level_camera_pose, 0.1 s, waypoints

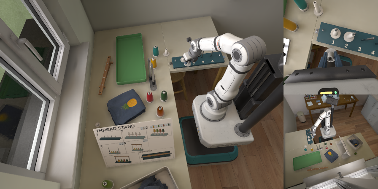R 214 996 846, -13 95 28, 92 1 39, 20. Base. Camera 1907, -9 85 51, 99 11 0
R553749461487595528592501539020 B500500500

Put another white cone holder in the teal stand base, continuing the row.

R573744479496595531599500514017
